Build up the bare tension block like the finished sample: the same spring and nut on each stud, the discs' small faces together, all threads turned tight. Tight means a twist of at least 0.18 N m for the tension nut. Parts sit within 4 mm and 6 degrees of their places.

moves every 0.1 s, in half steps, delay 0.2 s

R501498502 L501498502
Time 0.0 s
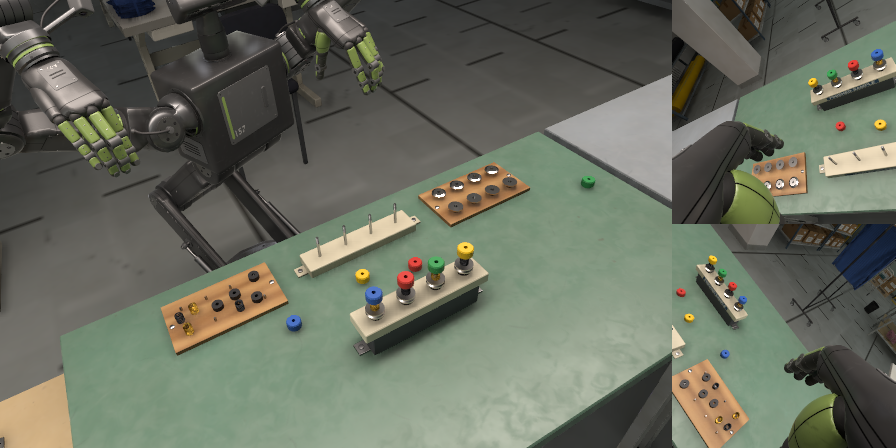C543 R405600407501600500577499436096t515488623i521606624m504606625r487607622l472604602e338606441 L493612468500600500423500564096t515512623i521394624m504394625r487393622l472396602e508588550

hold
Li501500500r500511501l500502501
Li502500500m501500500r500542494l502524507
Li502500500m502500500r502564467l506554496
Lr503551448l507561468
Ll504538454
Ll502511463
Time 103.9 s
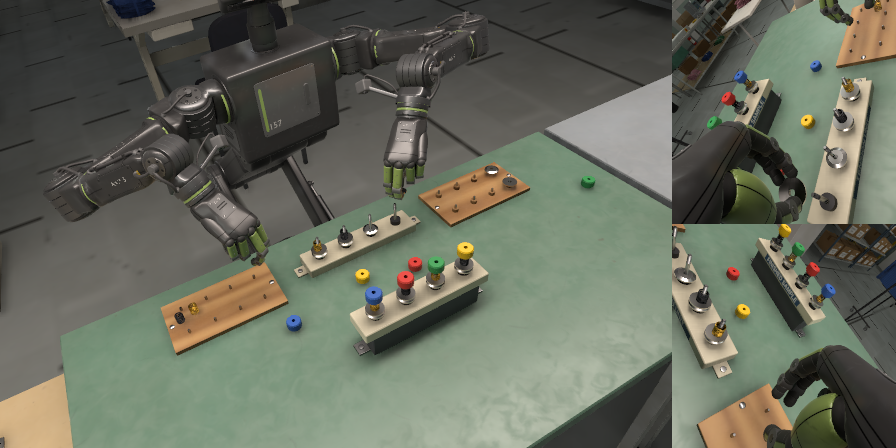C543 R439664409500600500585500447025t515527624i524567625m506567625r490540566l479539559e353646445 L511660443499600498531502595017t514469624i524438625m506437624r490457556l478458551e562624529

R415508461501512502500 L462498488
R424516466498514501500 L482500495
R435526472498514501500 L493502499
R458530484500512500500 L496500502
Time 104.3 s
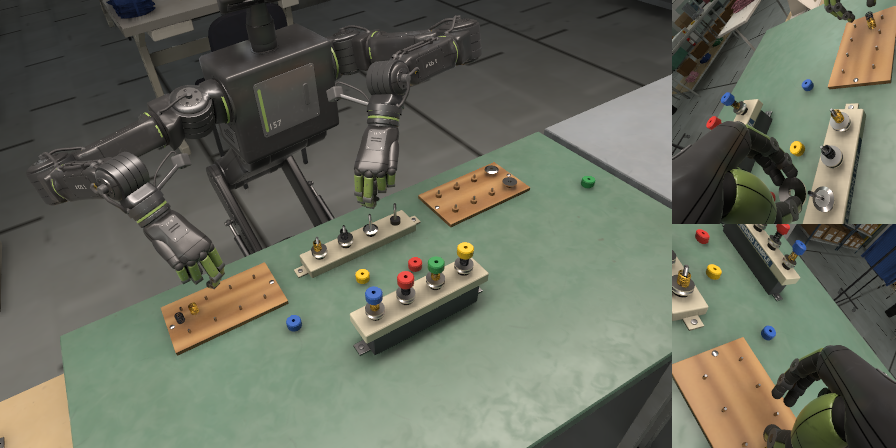C543 R421667400500600500579500439025t515527624i524567625m506567625r490540566l479539559e343642455 L501660439499600498531503595017t514469624i524438625m506437624r490457556l478458551e557623523

R482530493500512500500
R496522500 L501498502t504483494
R499512503498506501500
hold
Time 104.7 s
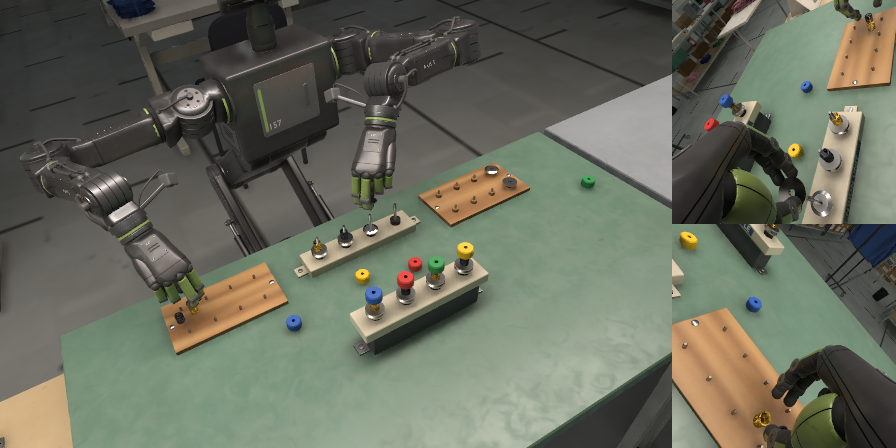C543 R415674397500600500574500433025t515527624i524567625m506567625r490540566l479539559e340640459 L501660439499600498531503595017t515469624i524438625m506437624r490457556l478458551e557623522

hold
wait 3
R503496503 L504498505
hold
R503496503
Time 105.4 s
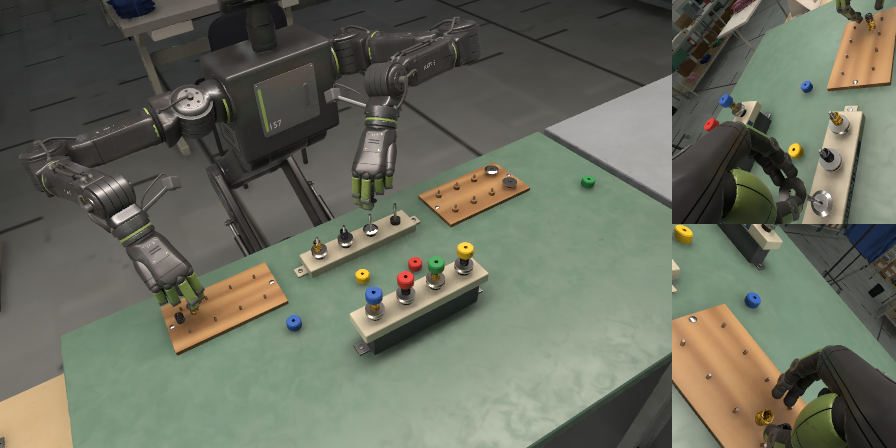C543 R415674397500600500573500432025t515527624i524567625m506567625r490540566l479539559e339640460 L501660438499600498531503595017t515469624i524438625m506437624r490457556l478458551e557623522

hold
hold
L500498500504500500500
L500498500512500501500
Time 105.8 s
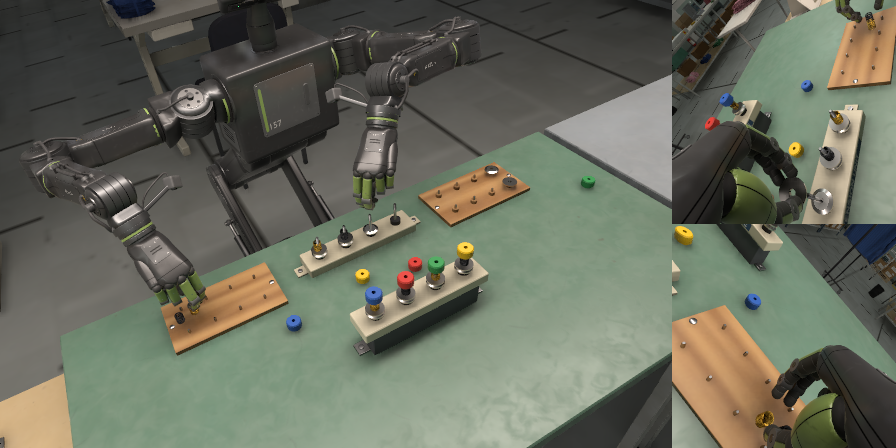C543 R415674397500600500573500432025t515527624i524567625m506567625r490540566l479539559e339640459 L501660439499600498531503595017t515469624i524438625m506437624r490457556l478458551e557623523

L500498496521500502500
L501496493528498503500e468484466
L499496494529500502500
L499498494529500502500
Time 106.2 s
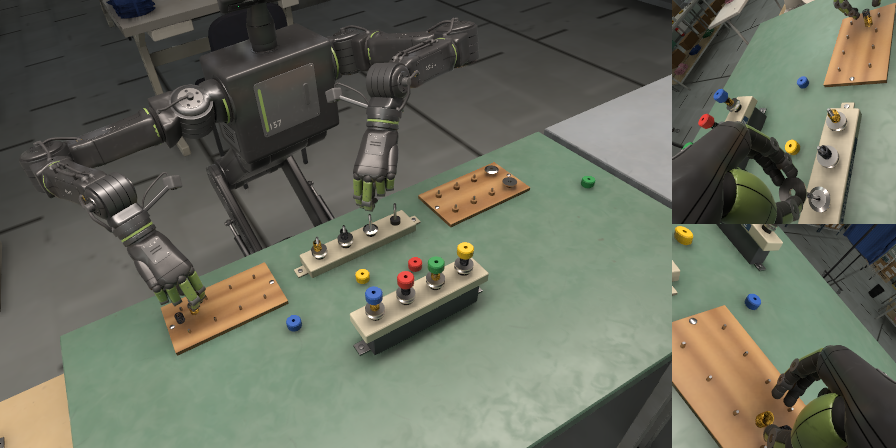C543 R415674397500600500573500432025t515527624i524567625m506567625r490540566l479539559e339640459 L501661438498600509531492595017t515469624i524438625m506437624r490457556l478458551e553622518

L500500496528500503500
L501498497525500502500
L500498500521500502500
L498498501513500501500
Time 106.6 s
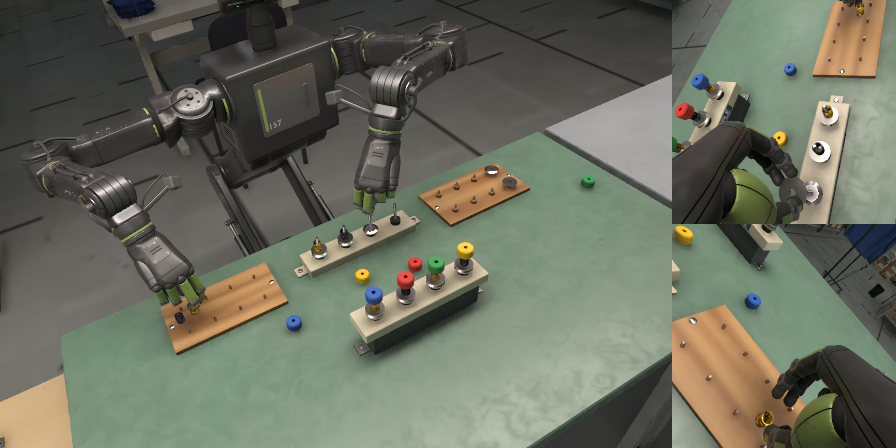C543 R415674397500600500573500432025t515527624i524567625m506567625r490540566l479539559e339640460 L501660437495595530531473591017t515469624i524438625m506437624r490457556l478458551e546621510

hold
hold
L502498504500500500500t502483494
hold
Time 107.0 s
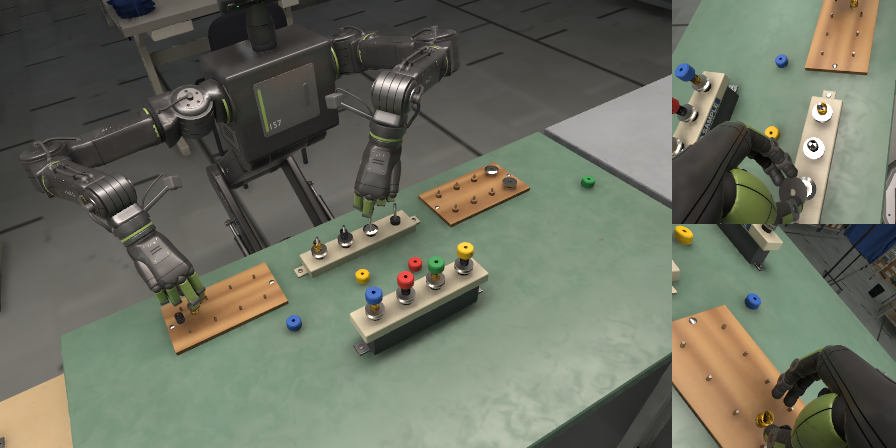C543 R415674397500600500573500432025t515527624i524567625m506567625r490540566l479539559e339640460 L500660437495592538532466588017t515469624i524438625m506437624r490457556l478458551e543621508

L501498502
L501496502497498497500
L500494504490500493500
L498494505487500490500
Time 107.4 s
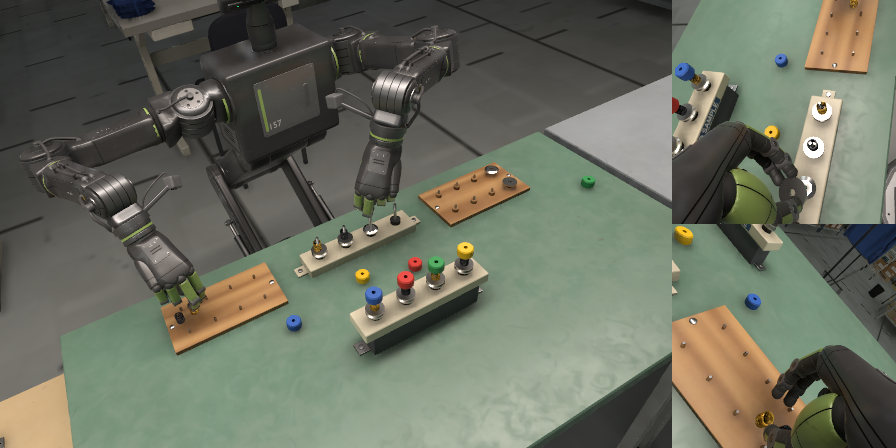C543 R415674397500600500573500432025t515527624i524567625m506567625r490540566l479539559e339640460 L501660437495593537531466589017t515469624i524438625m506437624r490457556l478458551e543621508

L496494506484500488500
L498494505486500489500
L498496505490500493500
hold
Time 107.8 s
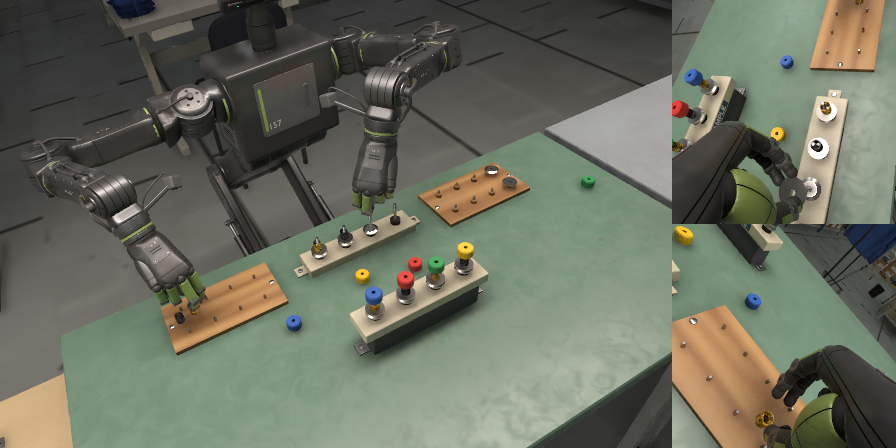C543 R415674397500600500573500432025t515527624i524567625m506567625r490540566l479539559e339640460 L500660437502596529529472592017t515469624i524438625m506437624r490457556l478458551e545618511

hold
hold
R499504503 L502502504
R497510503 L500506504
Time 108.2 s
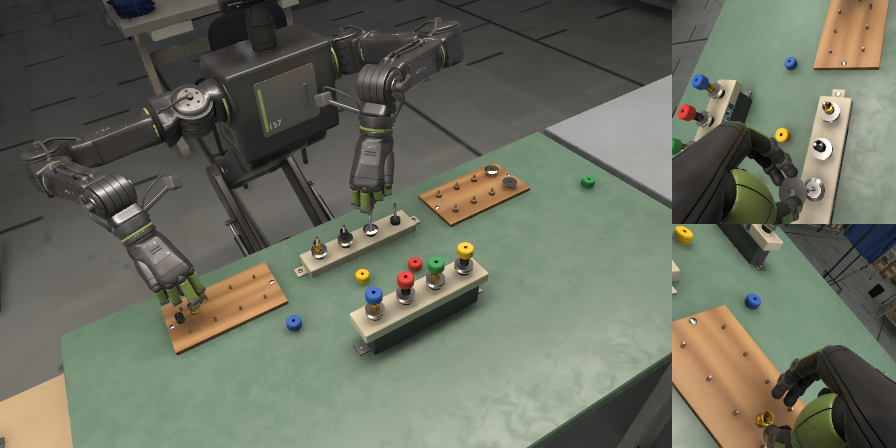C543 R415674397500600500573500432025t515527624i524567625m506567625r490540566l479539559e339640460 L500660437504596526528474592017t515469624i524438625m506437624r490457556l478458551e546618511

R497520503 L499514503
R499526503 L501520502
R499524503 L501522502
R499516503 L502518504
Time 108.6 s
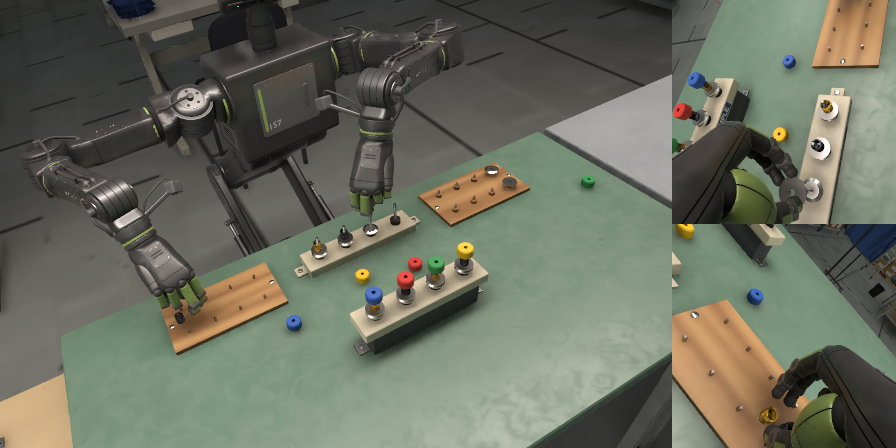C543 R415679397500600500573500432025t515527624i524567625m506567625r490540566l479539559e339639460 L500663437504596526528474592017t515469624i524438625m506437624r490457556l478458551e546620511

R501508502500500500500 L502514504
R501504502 L501512502e500500500
L499510503
Rt500505500i500496500m500496500 L499506503
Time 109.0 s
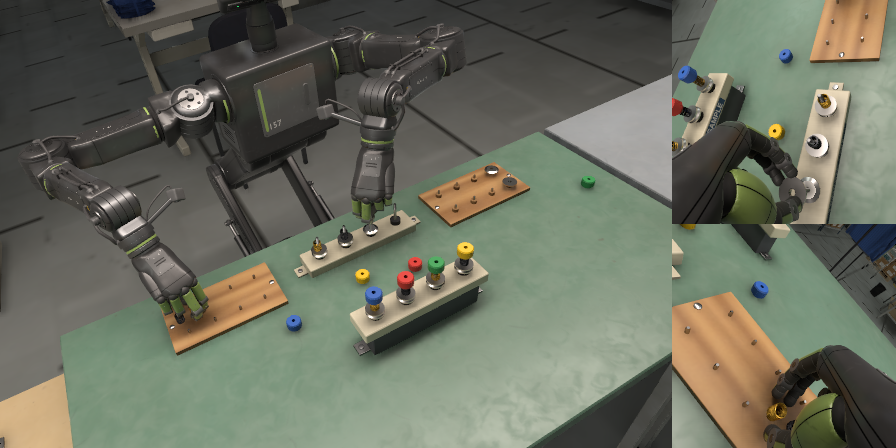C543 R415682397500600500573500432025t515527624i524567625m506567625r490540566l479539559e339639461 L500667437504596526528474592017t515469624i524438625m506437624r490457556l478458551e547621511

L501506502
R502496504500502500500i500495500m500496500
Rt500504500i500495500m500496500 L502500504
Rt500504500i500495500m500496500
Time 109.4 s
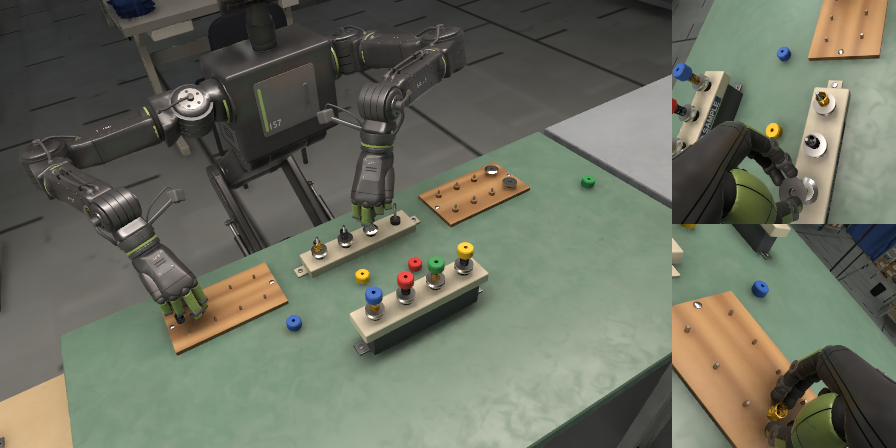C543 R415682397500600500573500431017t515531624i524563625m506563625r490540566l479539559e339639461 L500668437504596526528474592017t515469624i524438625m506437624r490457556l478458551e547622511

Rt500504500i500495500m500496500
Rt500504500i500495500m500496500 Lt503482494m500505499
Rt500499500i499500500m500498500
Rt501507498i499497499m500498499r500500499 L499502503
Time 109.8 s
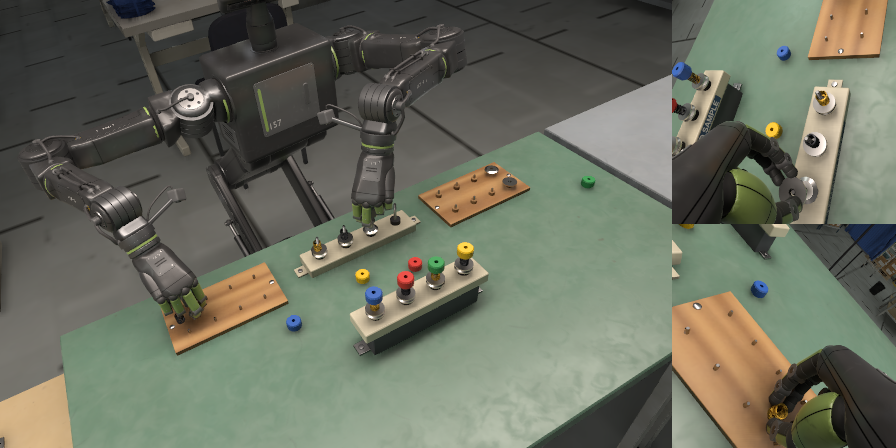C543 R415682397500600500573500431010t515534625i524558626m506559625r490540566l479539559e339639461 L500668437504596526528474592017t515469624i524438625m506437625r490457556l478458551e547622511

Rt502514495i498495497m500495497r500500497l500500497 L499508503
Rt502520493i499491497m500493496 L501516502
Rt502518494r500500497l501500497 L501520502
Rr500500497l501501498 L500522504
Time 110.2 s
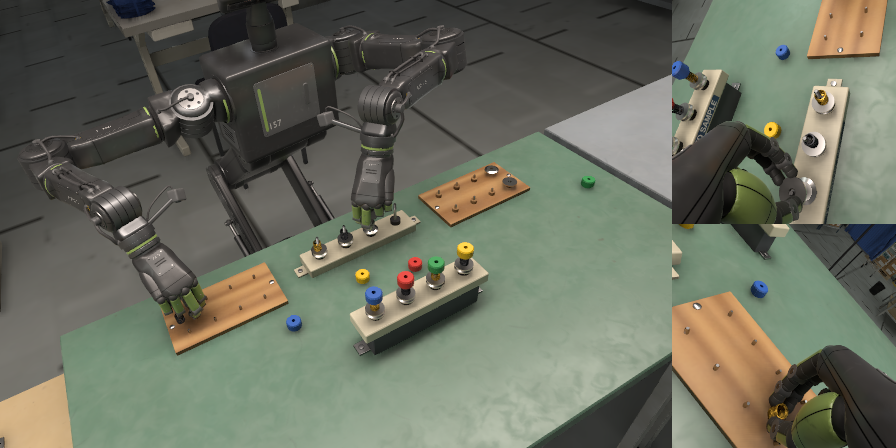C543 R415682397500600500573500431006t515536624i524557625m507559625r490540563l479539557e339639461 L500671437504596526528474592017t515469624i524437625m506436625r490457556l478458551e547623511

Rt502515495i498491497m499492497l501501498 L500522504
R499494503r500500497l500500498 L501518502
R499488503m499491496l500500498 L501514502
R501468502t504515494r500501497l500500498 L501508502
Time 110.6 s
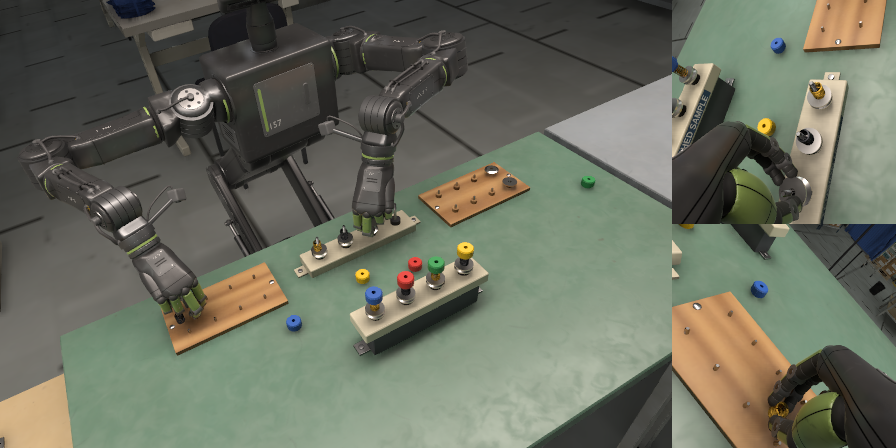C543 R415681397500600500573500431006t514537624i525557625m506559625r490540561l479540555e339639461 L500675437504596526528474592017t515469624i524437625m506436625r490457556l478458551e548625511

R503446503 L501504502t502487496i499507498m500505498
R517426508r500501498l500501498 Lt501495499i500502500m500502500
R534420518 L502500504498502501500t500501500i500499500m500499500
R561442530500498500500t503515495i497491496m500493497r500501498 L502498504t500503500i500497500m500496500
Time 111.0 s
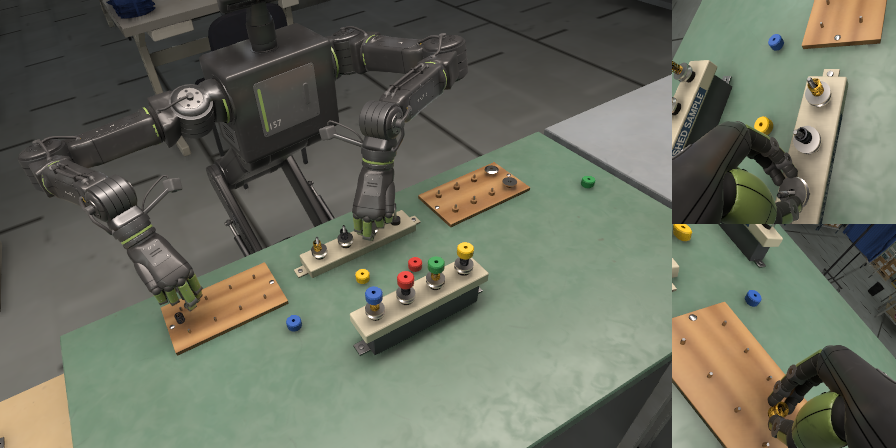C543 R416671397500600500572500431005t515537623i525557625m506558625r490541558l479540552e340640459 L500677437504596526528474592017t515469624i524437625m506437625r490457556l478458551e548626511

R584470542500494500500e542518451 L501494502500500500500t500505500i500495500m500494500
R593486547501490502500e549518448 L501488502t500511500i500489500m500490500r500500503l500502504
R593490549500488500500e555512447 L501480502i500491500r500501504l500501503
R595492548500486500500e563514449 L500462504r500502507l501502506e495480502
